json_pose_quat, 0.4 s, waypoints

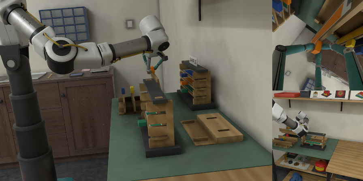R 613 26 987, 4 73 -68, -99 -4 -10, 13, tips 0 -15 199, 9 7 201, -10 8 202. Base. Camera 476 -1204 1215, 4 97 -26, 99 -7 -8
{"arm": {"position": [0.613, 0.026, 0.987], "rotation": [0.309, -0.675, 0.621, 0.252], "gripper": 0.013, "thumb": [0.000, -0.015, 0.199], "index": [0.009, 0.007, 0.201], "middle": [-0.010, 0.008, 0.202]}, "base": [0.000, 0.000, 0.000]}

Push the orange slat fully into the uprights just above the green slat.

{"arm": {"position": [0.475, -0.042, 0.992], "rotation": [0.481, -0.707, 0.502, 0.128], "gripper": 0.019, "thumb": [0.000, 0.014, 0.187], "index": [-0.001, -0.017, 0.192], "middle": [0.001, -0.017, 0.193]}}
